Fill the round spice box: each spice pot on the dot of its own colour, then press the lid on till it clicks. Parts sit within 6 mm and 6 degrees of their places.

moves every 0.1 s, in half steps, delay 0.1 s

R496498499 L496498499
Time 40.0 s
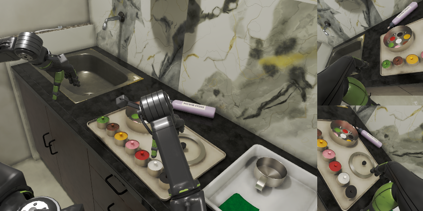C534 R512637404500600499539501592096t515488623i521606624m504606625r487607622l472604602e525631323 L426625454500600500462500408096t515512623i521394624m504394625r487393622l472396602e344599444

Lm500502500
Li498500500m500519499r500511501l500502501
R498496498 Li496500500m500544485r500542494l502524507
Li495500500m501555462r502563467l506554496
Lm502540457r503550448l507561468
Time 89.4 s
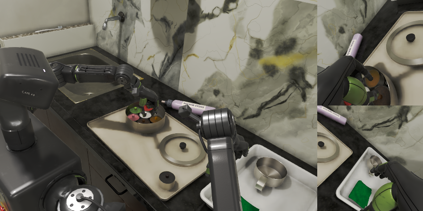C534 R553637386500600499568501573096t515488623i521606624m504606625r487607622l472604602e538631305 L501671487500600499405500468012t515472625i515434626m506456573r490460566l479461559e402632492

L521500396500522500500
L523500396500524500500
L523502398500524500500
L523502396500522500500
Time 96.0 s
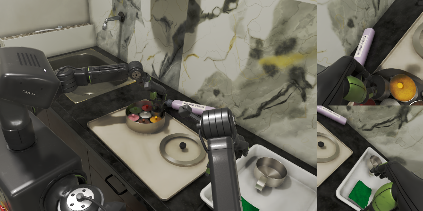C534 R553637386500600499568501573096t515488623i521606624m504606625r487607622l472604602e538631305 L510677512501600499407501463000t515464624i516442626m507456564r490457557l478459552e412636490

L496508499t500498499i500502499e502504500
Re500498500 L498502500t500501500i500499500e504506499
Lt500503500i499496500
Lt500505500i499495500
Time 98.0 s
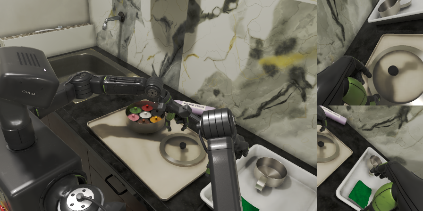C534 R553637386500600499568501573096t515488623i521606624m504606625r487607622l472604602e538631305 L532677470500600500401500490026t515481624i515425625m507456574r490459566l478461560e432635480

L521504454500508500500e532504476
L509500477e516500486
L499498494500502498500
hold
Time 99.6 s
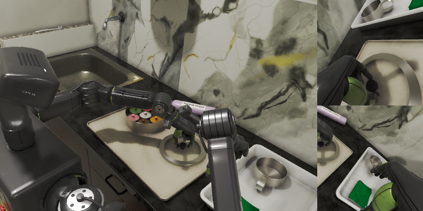C534 R553637386500600499568501573096t515488623i521606624m504606625r487607622l472604602e538631305 L538687459500600500400500497018t515476624i515431625m507456574r490459566l478461560e439640474

Lt500496500i500504500
Lt500501500i500505500
Li500505500
Lt500493498i501506498m500500499r500500499
Lt501483496i502512496m500500497r500500497l501500497
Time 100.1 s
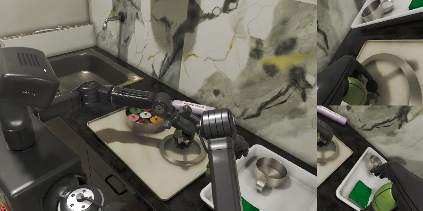C534 R553637386500600499568501573096t515488623i521606624m504606625r487607622l472604602e538631305 L538687459500600500400500497016t515477624i515436626m507456574r490459566l478461560e439640474

Lt502477494i503517494
Lt502479494m500500497r500500497
Li503518494m500500497r499500497l501500498
Lm500500497l501500498
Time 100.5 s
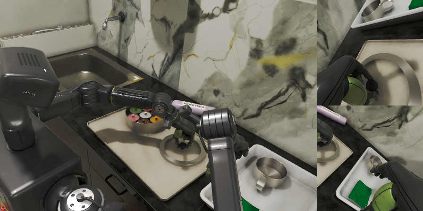C534 R553637386500600499568501573096t515488623i521606624m504606625r487607622l472604602e538631305 L538687459500600500400500497012t515473624i516436625m507456571r491459563l479461557e439640474

L496496499m500500497r500500497l500500498
hold
L496496501m500500497r500499497l500500498
hold
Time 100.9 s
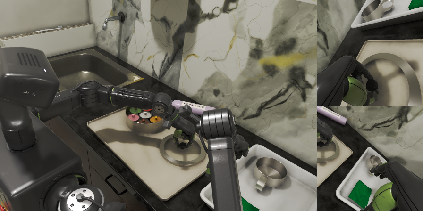C534 R553637386500600499568501573096t515488623i521606624m504606625r487607622l472604602e538631305 L538687459500600500400500497012t515473624i516436625m507456567r490460560l479461554e439640474

Lm500500497r500499497l500499498
hold
L496488499m500499498r500499498l500499499
L496472499
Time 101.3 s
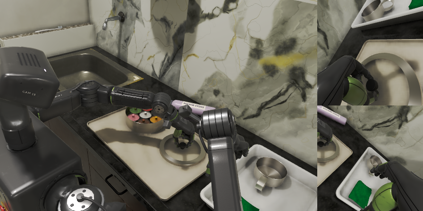C534 R553637386500600499568501573096t515488623i521606624m504606625r487607622l472604602e538631305 L538687459500600500400500497012t515473624i516436625m507456564r490459557l478460552e439640474

L493448505500498500500
L484428516500494500500m500500499r499499499l500499499
L467426534500490500500e475456521
L448442553500486500500
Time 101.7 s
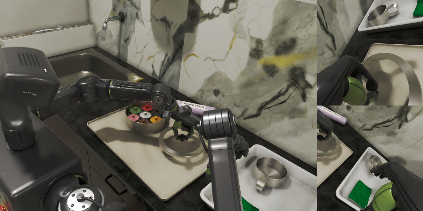C534 R553637386500600499568501573096t515488623i521606624m504606625r487607622l472604602e538631305 L536676462500600500400500494012t515473624i516436625m507455563r490457556l478459551e438635476

L436464566500484500500
L433482571500484500500
L433492571500484500500
L431498573500484500500e437500531
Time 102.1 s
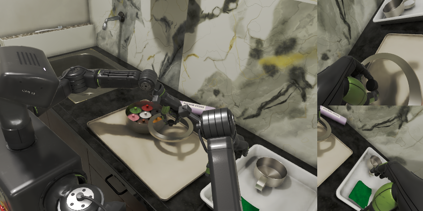C534 R553637386500600499568501573096t515488623i521606624m504606625r487607622l472604602e538630305 L523669476500600500402500482012t515473624i516436625m507455563r490457556l478458551e425631484

L431498573498484500500e436496527
L431498573500484500500
L431496573500486500500
L431496573500486500500
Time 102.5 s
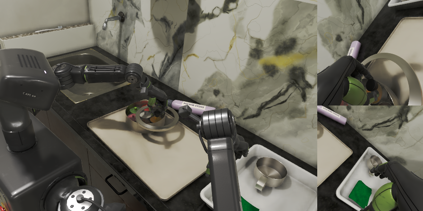C534 R553637386500600499568501573096t515488623i521606624m504606625r487607622l472604602e538632306 L508669492500600500404501471012t515473624i516436625m507455563r490457556l478458551e410631490

L438500564500486502500
L452498550500488502500
L472498528500494500500
L488498512
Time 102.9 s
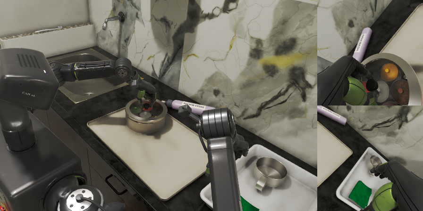C534 R553637386500600499568501573096t515488623i521606624m504606625r487607622l472604602e538631306 L496669505500600500408500462012t515473624i516436625m507455563r490457555l478458551e399632493

hold
L498496498
Lt503481495
L498500500
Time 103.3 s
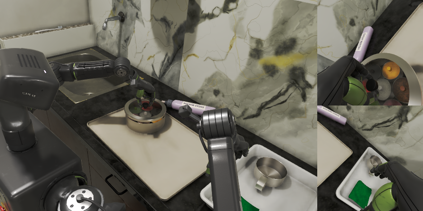C534 R553637386500600499568501573096t515488623i521606624m504606625r487607622l472604602e538631306 L496670506500600500408500462012t515473624i516436625m507455563r490457556l478458551e398633493

L500508500
L500514500e502500500
L498514500
L498514500
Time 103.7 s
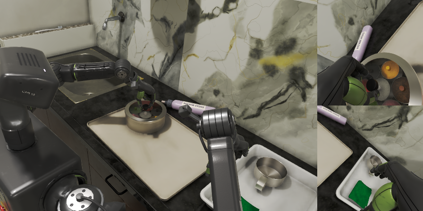C534 R553637386500600499568501573096t515488623i521606624m504606625r487607622l472604602e538631305 L496672506500600500408500462012t517473624i516436625m507455563r490457556l478458551e398633493

L496520497
L498520498500498500500
L498524498
L496536497500500502500
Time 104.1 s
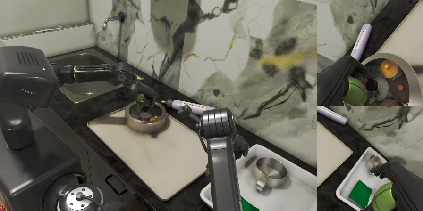C534 R553637386500600499568501573096t515488623i521606624m504606625r487607622l472604602e538630305 L496675506501600500408501461012t516473624i516436625m507455563r490457556l478458551e398634493

L496548499t501481494
L496552499
L496552499
hold
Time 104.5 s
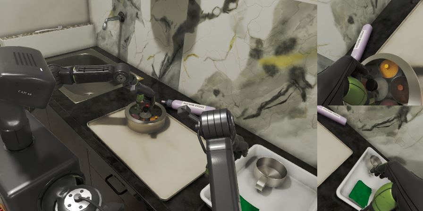C534 R553636385500600500568500573096t515488623i521606624m504606625r487607622l472604602e538630305 L496675506502600501408502461012t516473624i515436625m507455563r490457556l478458551e398635493

hold
L501502506500500500500
hold
hold
hold
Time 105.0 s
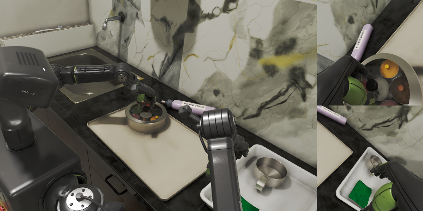C534 R553637386500600499568501573096t515488623i521606624m504606625r487607622l472604602e538631305 L497675506502600500408502461013t516473624i516437625m507455563r490457555l478458551e398635493

hold
L498498500
L498494500
L498492500
